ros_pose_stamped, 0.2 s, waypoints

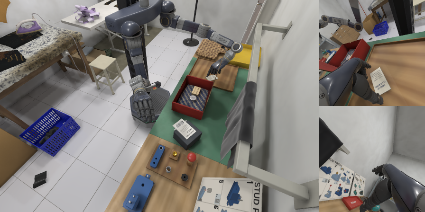R 519 -619 288, 66 -56 -50, 39 -32 87, 96, tips 15 -12 123, 21 106 124, 4 106 125, -13 107 122, -28 104 102. L 576 116 50, -1 -1 -100, 59 81 -1, 65, tips 15 8 124, 15 -100 126, 6 -43 74, -10 -40 66, -21 -39 60. Base. Camera 756 -882 817, -36 51 -78, 83 56 -2
right_pose: {position: {x: 0.5190, y: -0.6186, z: 0.2875}, orientation: {x: 0.785, y: 0.366, z: 0.208, w: 0.454}}
right_gripper: {position: 0.0960}
right_thumb: {thumb_x: 0.0150, thumb_y: -0.0121, thumb_z: 0.1230}
right_index: {index_x: 0.0211, index_y: 0.1057, index_z: 0.1242}
right_middle: {middle_x: 0.0040, middle_y: 0.1063, middle_z: 0.1253}
right_ring: {ring_x: -0.0125, ring_y: 0.1067, ring_z: 0.1216}
right_little: {little_x: -0.0282, little_y: 0.1044, little_z: 0.1022}
left_pose: {position: {x: 0.5759, y: 0.1158, z: 0.0500}, orientation: {x: -0.309, y: -0.951, z: 0.004, w: 0.003}}
left_gripper: {position: 0.0649}
left_thumb: {thumb_x: 0.0146, thumb_y: 0.0082, thumb_z: 0.1239}
left_index: {index_x: 0.0154, index_y: -0.0999, index_z: 0.1256}
left_middle: {middle_x: 0.0065, middle_y: -0.0434, middle_z: 0.0738}
left_ring: {ring_x: -0.0098, ring_y: -0.0403, ring_z: 0.0658}
left_little: {little_x: -0.0211, little_y: -0.0388, little_z: 0.0595}
base: {forward: 0.0000, left: 0.0000, turn_left: 0.000}

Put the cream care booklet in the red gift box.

right_pose: {position: {x: 0.5190, y: -0.6180, z: 0.2878}, orientation: {x: 0.786, y: 0.370, z: 0.206, w: 0.451}}
right_thumb: {thumb_x: 0.0149, thumb_y: -0.0120, thumb_z: 0.1231}
right_index: {index_x: 0.0211, index_y: 0.1056, index_z: 0.1243}
right_ring: {ring_x: -0.0126, ring_y: 0.1067, ring_z: 0.1216}
left_pose: {position: {x: 0.5747, y: 0.1175, z: 0.0300}, orientation: {x: -0.304, y: -0.953, z: 0.003, w: 0.003}}
left_gripper: {position: 0.0648}
left_thumb: {thumb_x: 0.0147, thumb_y: 0.0083, thumb_z: 0.1239}
left_index: {index_x: 0.0153, index_y: -0.1019, index_z: 0.1249}
left_middle: {middle_x: 0.0065, middle_y: -0.0434, middle_z: 0.0739}
left_ring: {ring_x: -0.0099, ring_y: -0.0396, ring_z: 0.0653}
left_little: {little_x: -0.0208, little_y: -0.0388, little_z: 0.0595}
base: {forward: 0.0002, left: 0.0008, turn_left: 0.000}
